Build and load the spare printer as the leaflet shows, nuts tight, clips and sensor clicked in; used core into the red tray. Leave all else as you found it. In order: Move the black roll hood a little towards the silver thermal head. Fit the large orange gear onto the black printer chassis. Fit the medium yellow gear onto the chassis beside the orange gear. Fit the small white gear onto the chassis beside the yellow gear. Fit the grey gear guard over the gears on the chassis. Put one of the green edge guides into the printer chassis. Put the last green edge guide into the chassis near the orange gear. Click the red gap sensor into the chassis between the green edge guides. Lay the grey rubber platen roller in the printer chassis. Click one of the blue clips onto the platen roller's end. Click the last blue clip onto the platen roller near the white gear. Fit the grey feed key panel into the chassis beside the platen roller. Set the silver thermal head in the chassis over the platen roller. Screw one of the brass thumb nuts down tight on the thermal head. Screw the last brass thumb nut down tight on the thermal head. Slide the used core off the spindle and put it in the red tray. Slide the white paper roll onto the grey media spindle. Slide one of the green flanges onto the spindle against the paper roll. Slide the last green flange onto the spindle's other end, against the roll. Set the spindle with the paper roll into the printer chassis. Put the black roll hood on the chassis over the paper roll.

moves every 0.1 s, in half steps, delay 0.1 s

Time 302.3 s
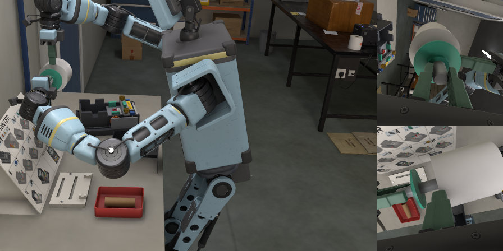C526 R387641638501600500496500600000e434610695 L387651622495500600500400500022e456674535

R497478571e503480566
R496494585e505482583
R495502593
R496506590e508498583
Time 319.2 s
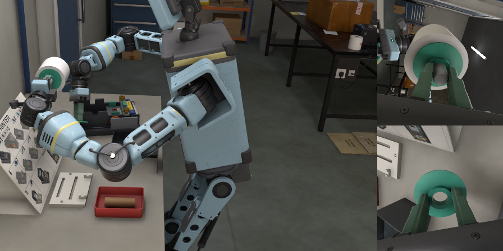C526 R400710669504585448452547574035e444645757 L387650622495490599500401490022e457678537

R473424505450516482500
R474424506450514482500
R474422506451512479500
R474422506451512476500
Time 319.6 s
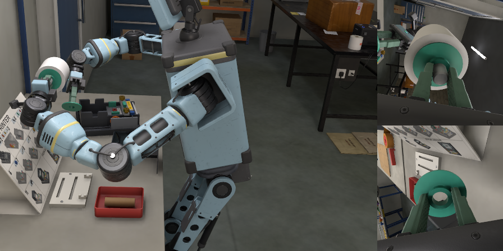C526 R394694670506560420469577556035e450651763 L387650622495490599500401490022e457678537

R474422506451510476500
R474422506451506476500e504546489
R474422501451504476500e497556479
R478428490454504476500e495558470
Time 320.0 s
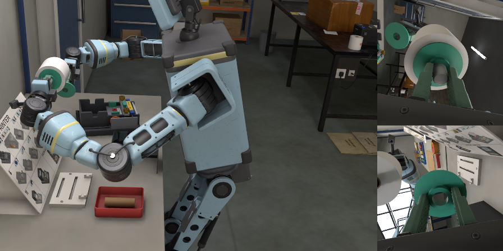C526 R388677672507526404487596525035e451659763 L387650622495490599500401490022e457678537

R487450469467502483500e490548467
R496474456482500491500e488534468
R501492467e493520480
Re499506493
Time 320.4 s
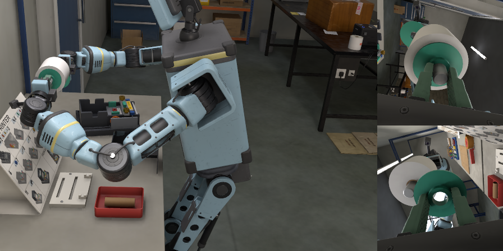C526 R385666667507501400500600501035e449669756 L387650622495490599500401490022e457678537

hold
hold
R500480497e497500500
R500456494e495498497
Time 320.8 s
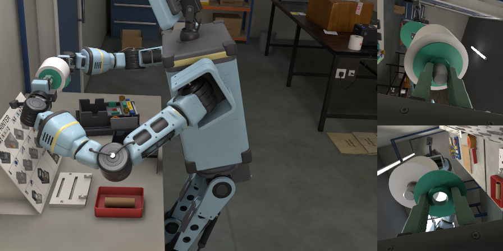C526 R385666665507500400500600500035e449670755 L387650622495490599500401490022e457678537

R503446495e494496492
R502446496e495498491
R501458492e492502488
R501472486e491508487
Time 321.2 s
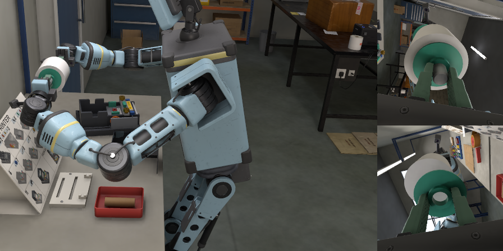C526 R385655664507501400500600501035e448669754 L387650622495490599501401490022e457678537

R503482485e494506487
R503494485
R503498485
R502502487
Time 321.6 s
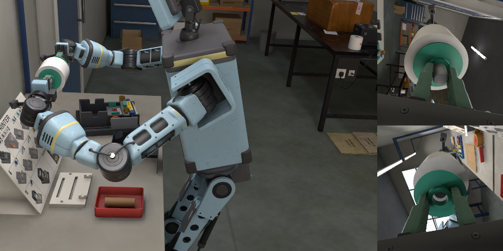C526 R385651661507500400500600500035e446670751 L387650622495490599501401490022e457678537

R502500487
R502500487
hold
hold
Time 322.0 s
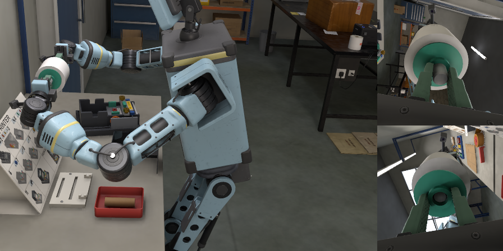C526 R385651658507500400500600500035e446671750 L387650622495490599500401490022e457678537

hold
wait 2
R502500480
R504500462
R504500462
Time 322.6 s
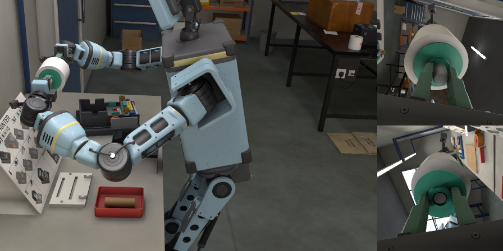C526 R385651656507500400500600500035e445671748 L387650622495490599500401490022e457678537

R502498477
R502498490
hold
hold
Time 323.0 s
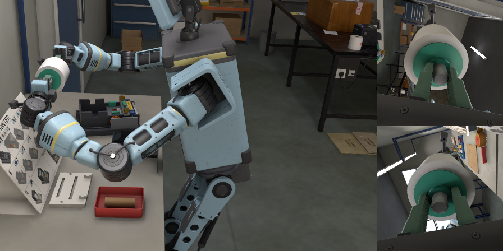C526 R385651652507500400500600500035e444672747 L387650621495489599500401489022e457678537

R502500496502500499540
R502500496502500499540
R502500496501500502540
R503500497501500502540
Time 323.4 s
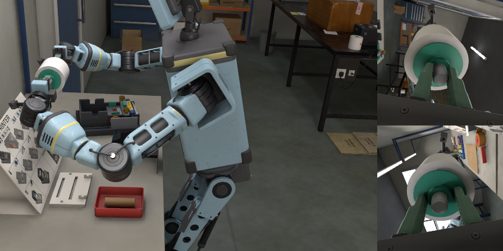C526 R385651651507500400501600500051e444672747 L387650621495490599500401490022e457678537

R503500497500500500540
R502500499500500500530
hold
hold
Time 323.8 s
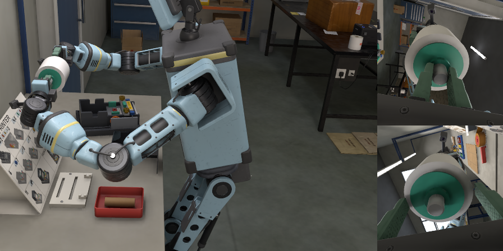C526 R386651651507500400500600500109e444672747 L387650622495490599500401490022e457678537

R499500514
R498498541
R497492558508500501500
R497478555523500502500e501448536
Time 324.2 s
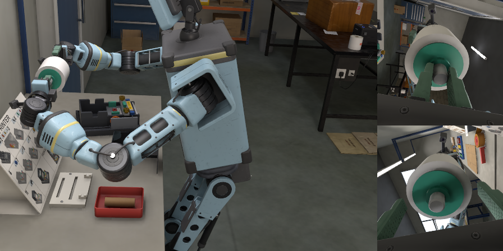C526 R385651655507501400500600501110e445672749 L387650622495490599500401490022e457678537

R498464538537498503500e488420529
R500454518548498504500e478404511
R501452504554500504500e472398492
R502450499556500504500
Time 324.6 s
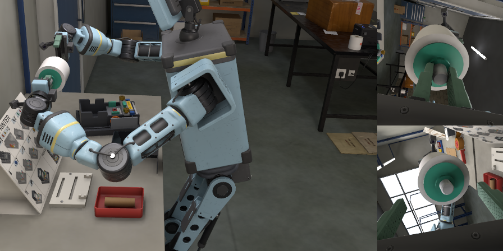C526 R385645664508525404499597525110e443657754 L387650622495490599500401490022e457678537

R502458493556500504500
R501464486556500504500
R502470477556500504500
R504476468555500506500
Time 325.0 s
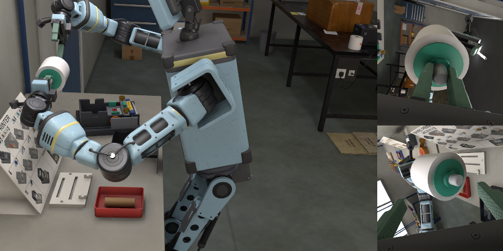C526 R385636662506563422496578563110e437635746 L387650622495490599500401490022e457678537

R505486456555500506500
R506494448556500504500e490418396
R506500439555500503500
R505502435554500504500
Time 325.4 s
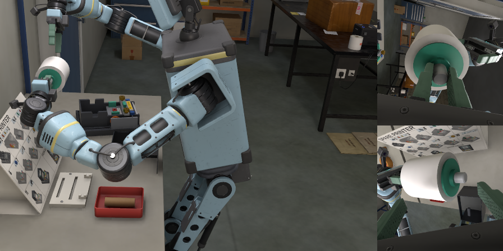C526 R385632654504589455494545589110e433617727 L387650622495490599500401490022e457678537

R506506437552500506500
R506502442549500505500
R506500458535500504500
R504500480517500501500
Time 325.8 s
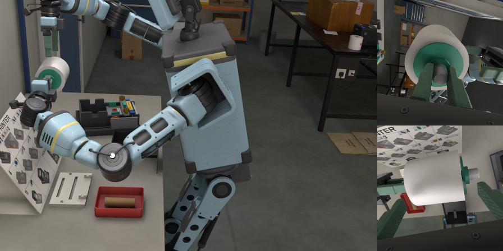C526 R386633641501600492493508599110e435607696 L387650622495490599500401490022e457678537

R500500497
hold
hold
R500514500501500502500
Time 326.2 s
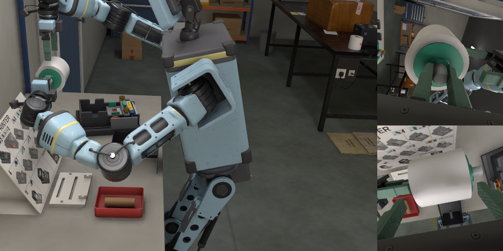C526 R386633638501600500493500600110e437606689 L387650622495490599500401490022e457678537

R500530500504498502500
R500536503504498502500
R500532503
R500518500
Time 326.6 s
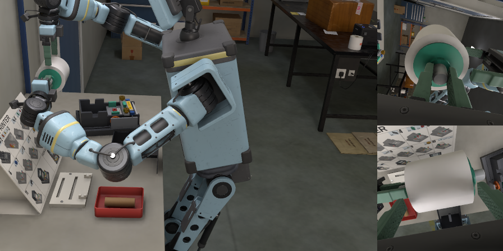C526 R386639638500600502492498600110e435609692 L387650622495490599500401490022e457678537

hold
hold
R503500500
hold
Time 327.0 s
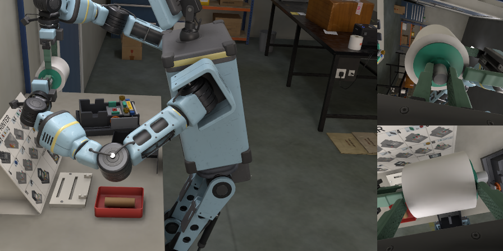C526 R386640638500600502492498600110e434609692 L387650622495490599500401490022e457678537

hold
hold
R500500500500500500460
R500500500500500500460
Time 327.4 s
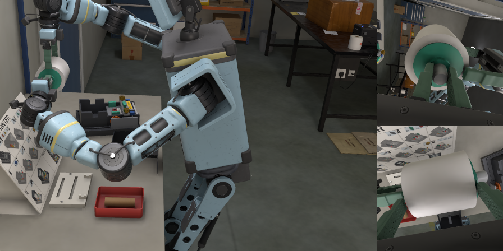C526 R386640638500600502492498600110e434609692 L387650622495490599500401490022e457678537

R502500499500500500460
R502498499500500500490
R502498499500500500490
R503500500500500500490
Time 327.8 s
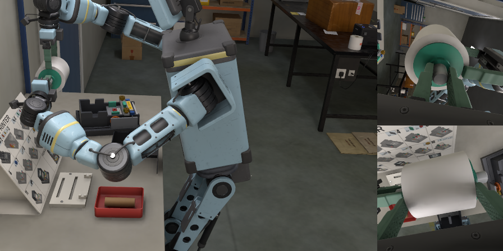C526 R386640638500600502492498600102e434610692 L387650622495490599500401490021e457678537

hold
hold
R500498500
hold
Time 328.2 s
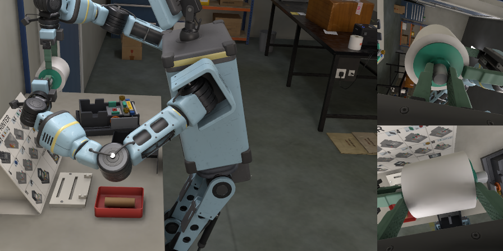C526 R386640638500600502492498600102e434610692 L387650622495490599500401490021e457678537

hold
hold
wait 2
L501496502506500500536
hold
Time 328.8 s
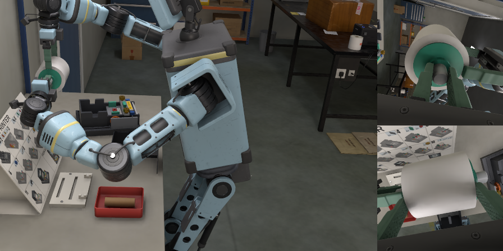C526 R386640638500600503492497600102e434609692 L387650622495489599500401489022e457678537

L501500502
hold
hold
hold
